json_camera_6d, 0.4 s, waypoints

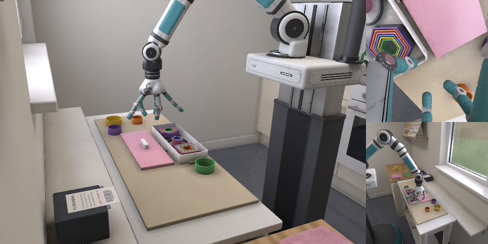R -122 -33 1281, -2 94 33, -47 -30 83, 58, tips 0 -37 147, 112 -36 129, 22 30 147, -22 30 147, -111 -36 131. Base. Camera 496, 2 -94 -34
{"arm": {"position": [-0.122, -0.033, 1.281], "rotation": [-0.883, 0.143, -0.448, -0.470, -0.303, 0.829], "gripper": 0.058, "thumb": [0.000, -0.037, 0.147], "index": [0.112, -0.036, 0.129], "middle": [0.022, 0.030, 0.147], "ring": [-0.022, 0.030, 0.147], "little": [-0.111, -0.036, 0.131]}, "base": [0.000, 0.000, 0.000]}

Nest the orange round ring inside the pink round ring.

{"arm": {"position": [-0.204, -0.055, 1.387], "rotation": [-0.908, 0.119, -0.402, -0.418, -0.311, 0.853], "gripper": 0.058, "thumb": [0.000, -0.037, 0.147], "index": [0.112, -0.036, 0.129], "middle": [0.022, 0.030, 0.147], "ring": [-0.022, 0.030, 0.147], "little": [-0.113, -0.037, 0.129]}, "base": [0.000, 0.000, 0.000]}
